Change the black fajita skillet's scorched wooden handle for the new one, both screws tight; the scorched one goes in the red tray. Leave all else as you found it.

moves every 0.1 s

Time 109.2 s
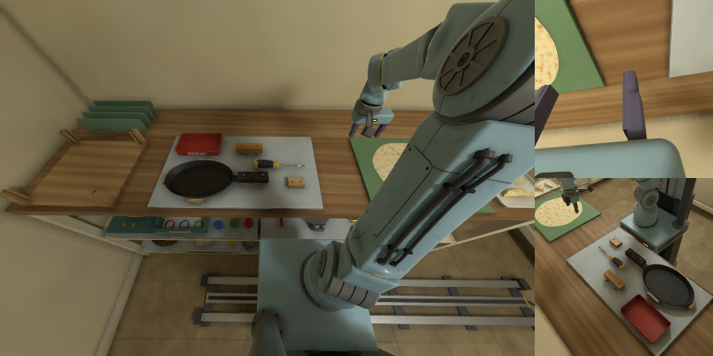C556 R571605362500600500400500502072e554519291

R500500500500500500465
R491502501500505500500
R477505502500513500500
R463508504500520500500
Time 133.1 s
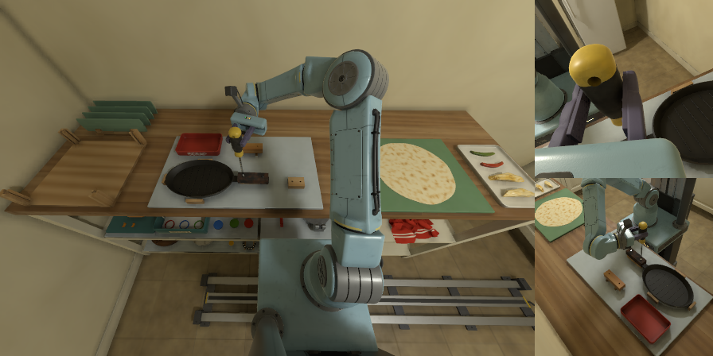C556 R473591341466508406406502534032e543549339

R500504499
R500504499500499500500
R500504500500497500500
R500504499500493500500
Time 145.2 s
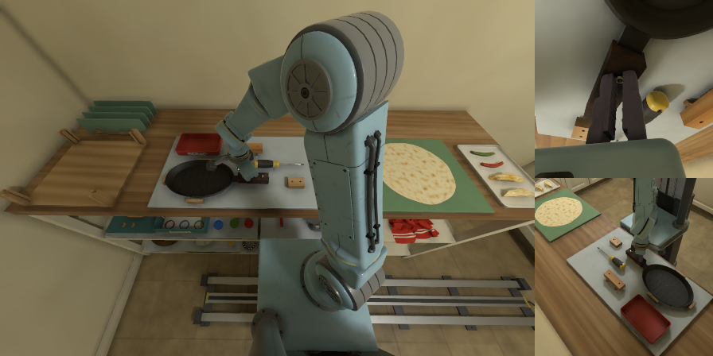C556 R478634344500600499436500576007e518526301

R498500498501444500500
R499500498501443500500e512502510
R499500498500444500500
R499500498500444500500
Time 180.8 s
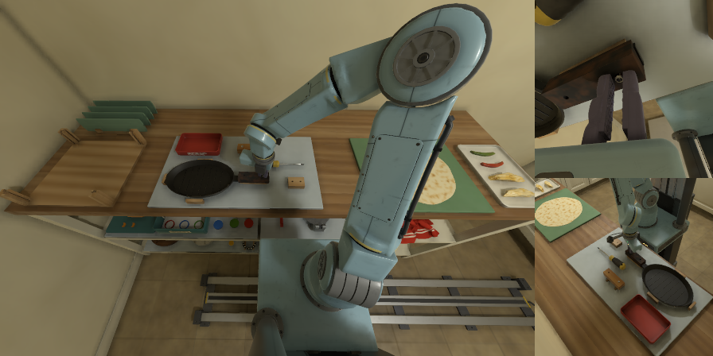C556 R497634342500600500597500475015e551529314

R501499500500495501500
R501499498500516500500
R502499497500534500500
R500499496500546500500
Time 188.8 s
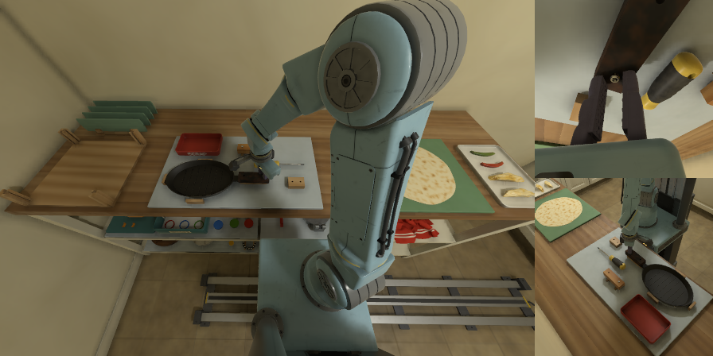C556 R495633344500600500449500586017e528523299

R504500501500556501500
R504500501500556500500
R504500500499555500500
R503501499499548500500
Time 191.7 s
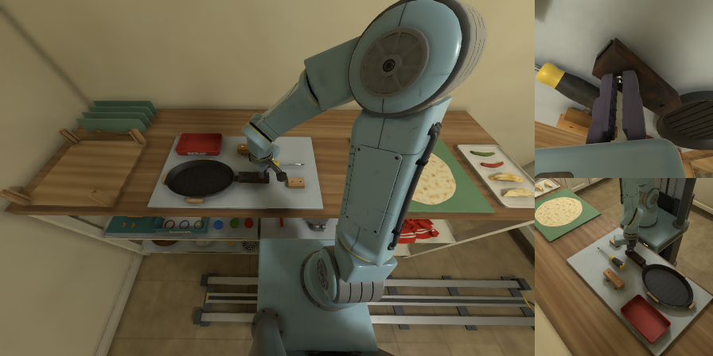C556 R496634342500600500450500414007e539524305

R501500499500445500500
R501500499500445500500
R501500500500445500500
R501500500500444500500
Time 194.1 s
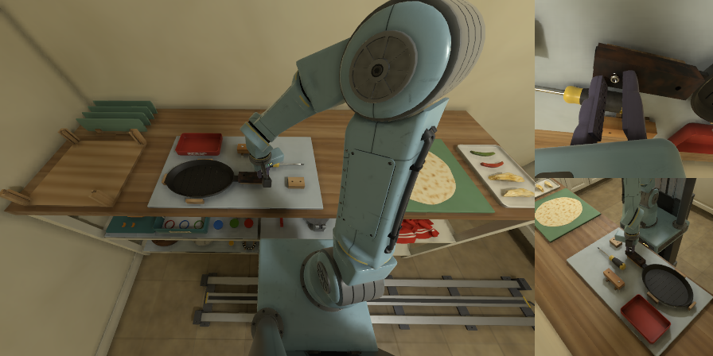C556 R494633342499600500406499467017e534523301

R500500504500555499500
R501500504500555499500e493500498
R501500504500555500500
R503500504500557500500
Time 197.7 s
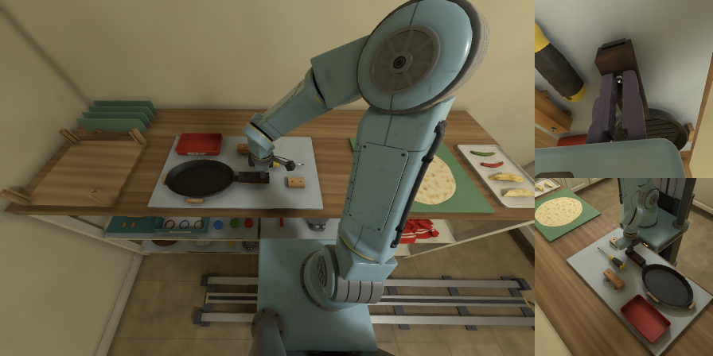C556 R496633342500600500500500400007e541524306

R502500500500445500500e517505511
R502500501500444500500
R501500501500445501500
R501499501500447501500
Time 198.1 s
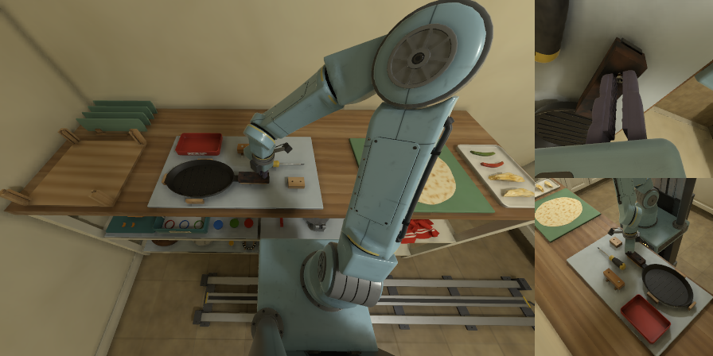C556 R497633342500600500575500434007e548527311

R501499502500451500500
R501499502500459500510
R501499501500476501500
R501499500500495501500
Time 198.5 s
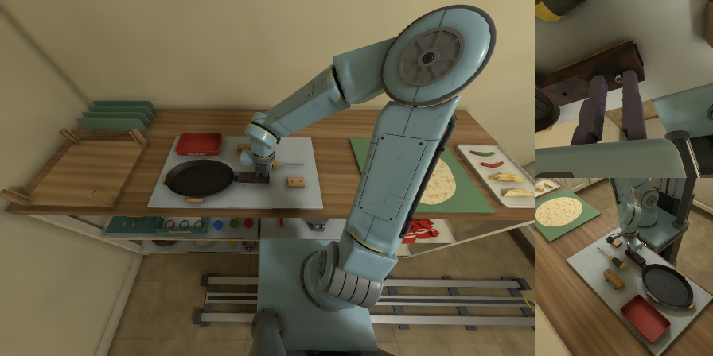C556 R497633342500600500597500477017e553529315

R501499498500516500500
R502499497500534500500
R500499496500546500500
R498500497499553500500
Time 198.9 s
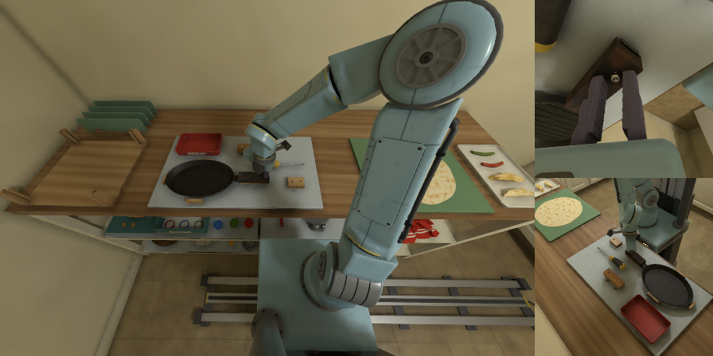C556 R497633341500600500571500430017e549527310

R497500498499555500500
R497500498500556500500
R496500499500556500500
R496500500500555500500
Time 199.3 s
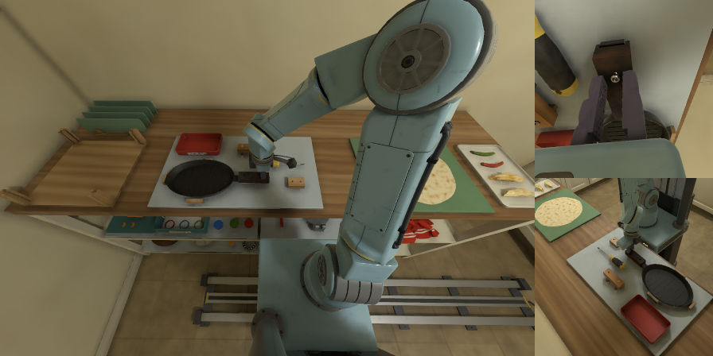C556 R496633341499600500494500400017e542524305

R496500501500556499500
R496500501500556499500e489498496
R496500503500556500500
R498500504500556500500
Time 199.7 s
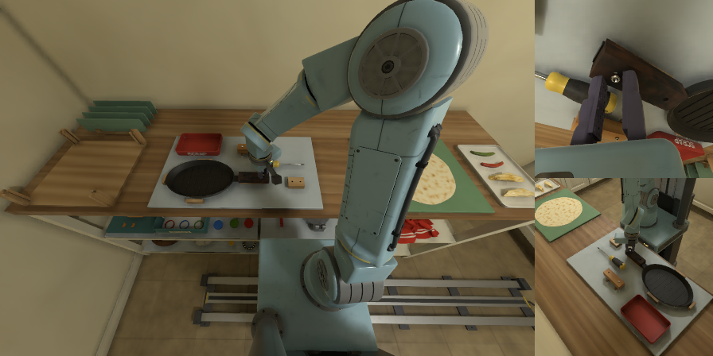C556 R494633341500600500421500439017e537523303

R498500503500556500500
R499500504500555500500
R500500505500556500500
R500500504499556500500
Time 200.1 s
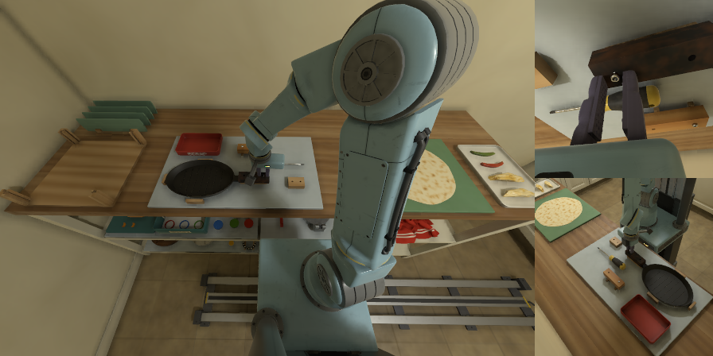C556 R494633343500600500402500519017e532523301

R501500503499555500500
R502500503500556500500
R503500503500556500500
R504500503500556500500
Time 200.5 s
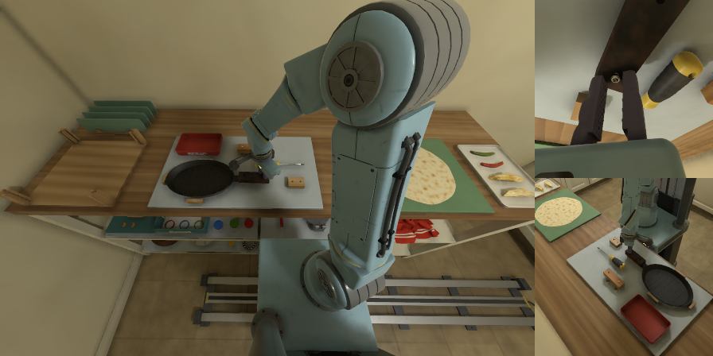C556 R495633344500600500449500586017e528523299

R504500502500556500500
R504500501500556500500
R504500500500554500500
R503501499500549500500
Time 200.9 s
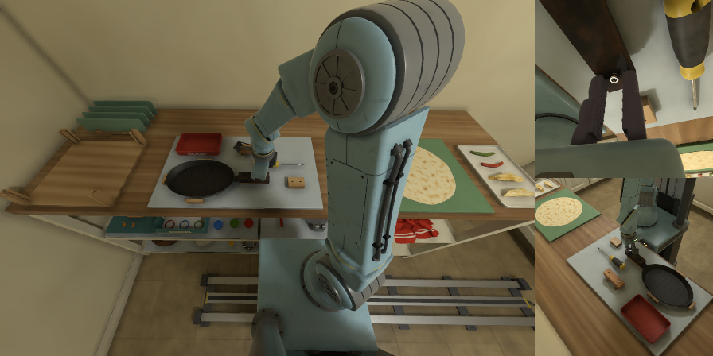C556 R497633345500600500521500598017e525523296

R502502497500540500500
R501502498500524500500
R500500499500508500500
hold
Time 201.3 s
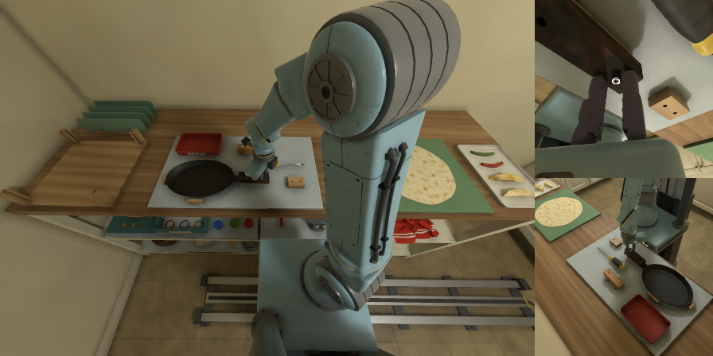C556 R497633344500600500557500582017e523523295

R500500500
R500501500500499500483
R500501499
R499501497500497500500
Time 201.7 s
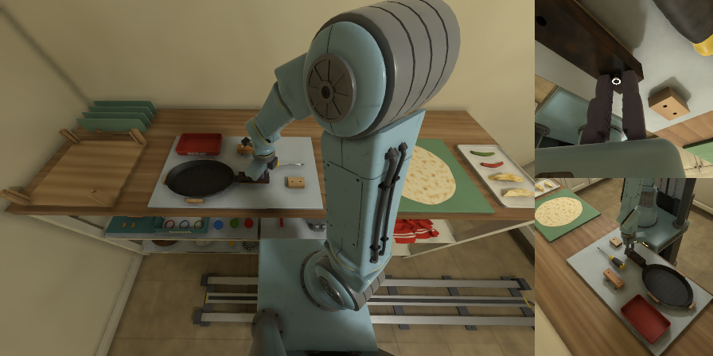C556 R497633344500600500556500583009e523523295

R499501498500483500500
R499501500500467500500e508500505
R498501500500455500500
R498501500500448500500
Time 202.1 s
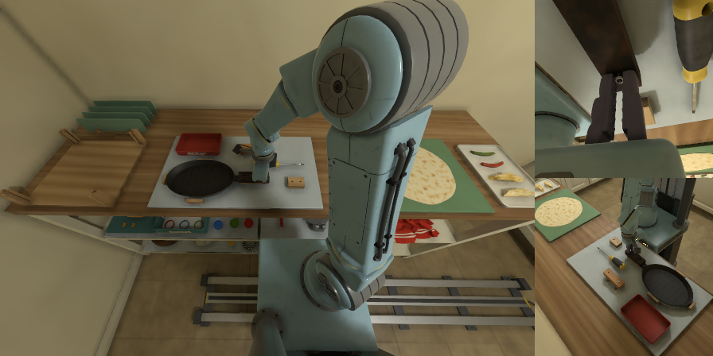C556 R496633344500600500506500600008e525522296

R498501499500445500500
R498501499500445500500
R498500498500444500500
R498500498500443500500
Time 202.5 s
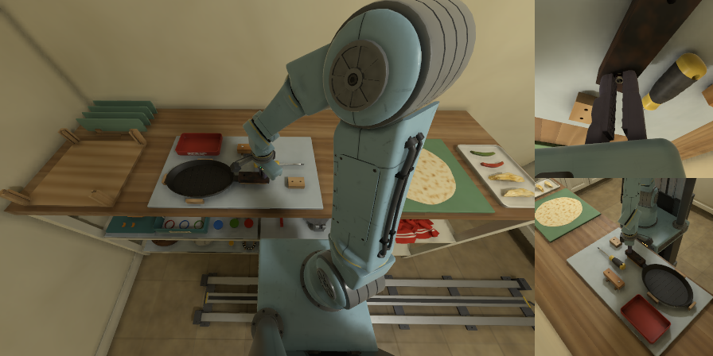C556 R496633343500600500429500571008e529523298

R499500498500444500500
R499500498500445500500
R499500497501445500500
R500500497501445500500
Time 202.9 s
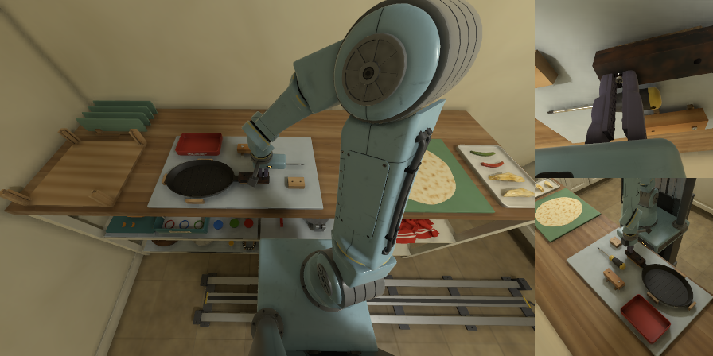C556 R495633342500600500400500495008e532523301

R500500498500445500500
R501500498500445500500e513502509
R501500498501444500500
R502500499501445500500
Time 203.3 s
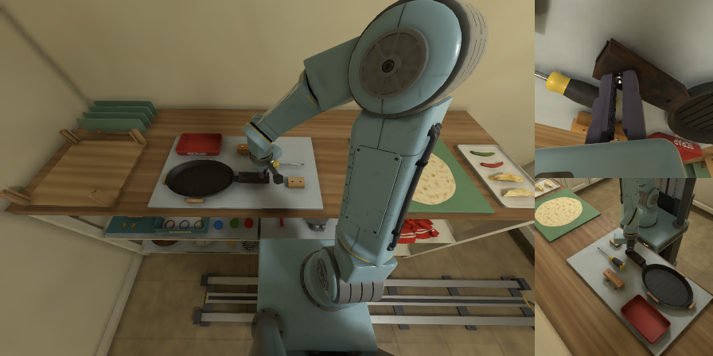C556 R496633342500600500438500422008e537524304

R502500499500445500500
R502500500500445500500
R502500500501446500500
R502500500501446500500
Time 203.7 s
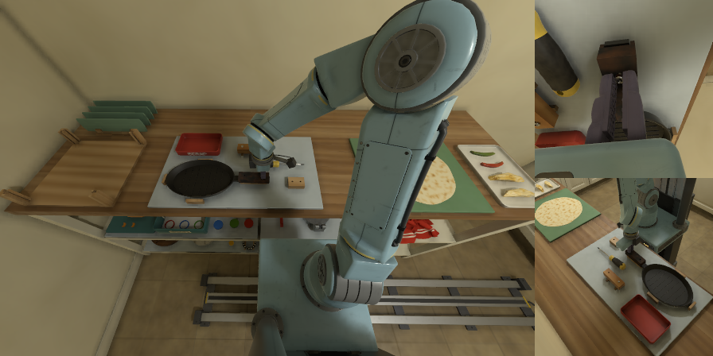C556 R496633341500600500515500401008e543525307

R502500501500444500500
R502500501500443500500
R501500502500444500500e519508514
R501499502500443500500
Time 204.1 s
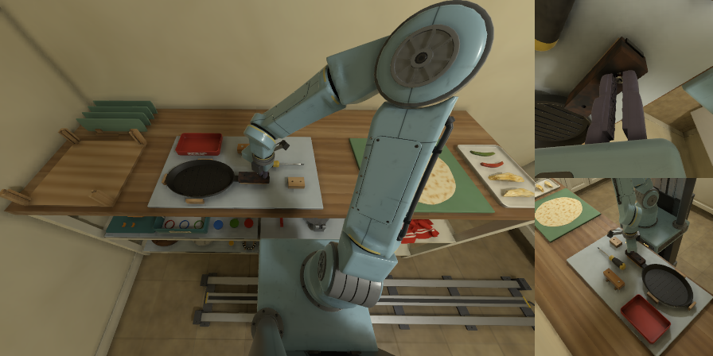C556 R497633342500600500585500448008e549528312

R501500502500446500500
R500500502500452500500
R500500502500460500500
R500498501500477501500
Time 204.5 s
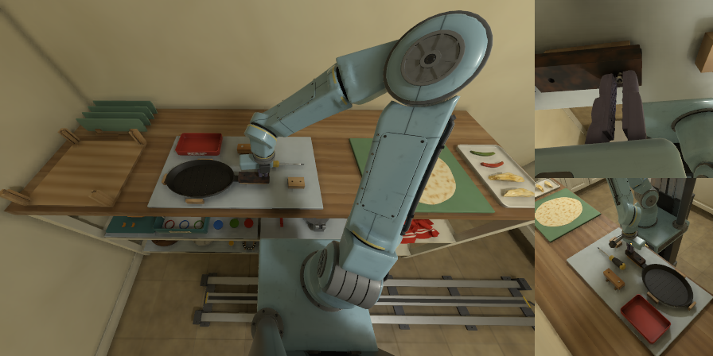C556 R497633342500600500599500512008e556531318

R500496500
R499495500500499500500
R499495500
R500497500
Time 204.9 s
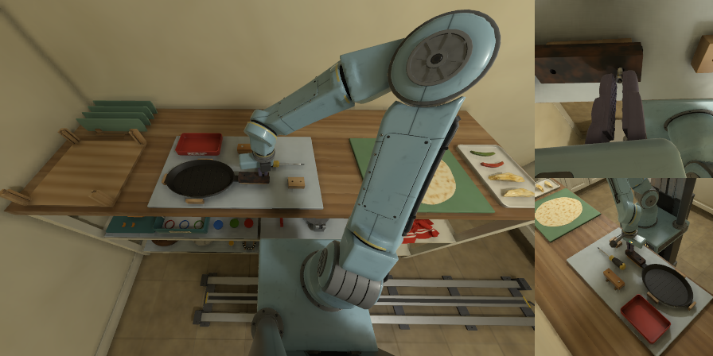C556 R497631342500600500599500515008e557531317

hold
hold
R500490500
R500482501500503500500
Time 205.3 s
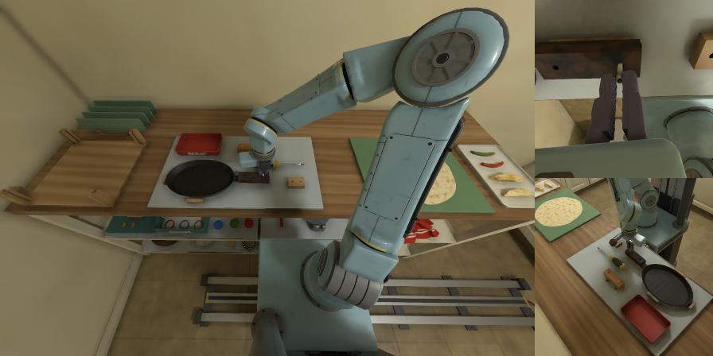C556 R497628343500600500599500514008e557530316

R499486507500520500500
R497496514500538500500
R496500517500546500500
R496500518500549500500
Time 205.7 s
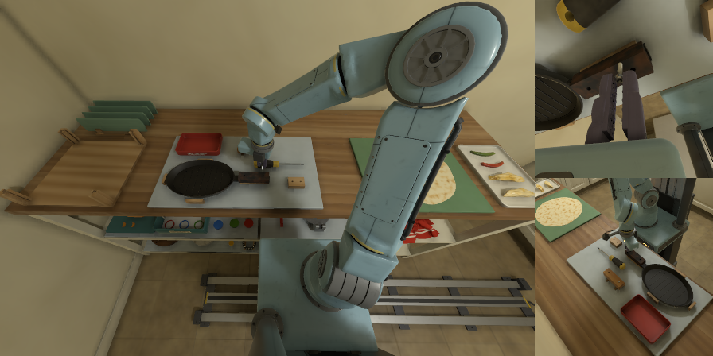C556 R496626349500600500591500458008e553528313

R496499518500550500500
R496499517500550500500
R496500517500549500500e489502504
R496500518500550500500
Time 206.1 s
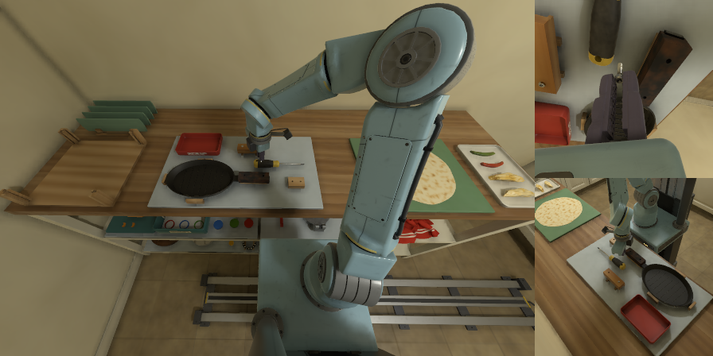C556 R494626356500600500537500407008e547528314

R497500518500549500500
R496499517500550500500
R496500518500549500500
R496500518500549500500
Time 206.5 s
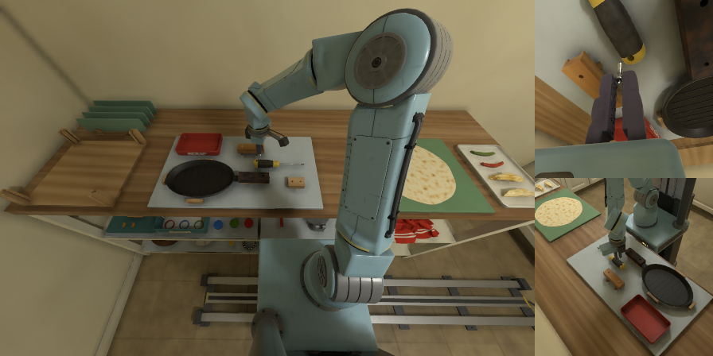C556 R493625364500600500463500407008e541529315

R496500517500549500500
R496500518500550500500
R496500518500550500500
R496500517500549500500
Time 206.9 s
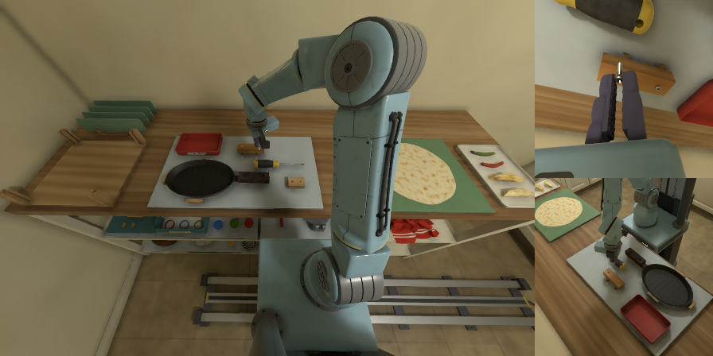C556 R491625371500600500414500449008e535531317

R496499517499549500500
R496500518499549500500e489507508
R496501518500550500500
R497503517500547500500
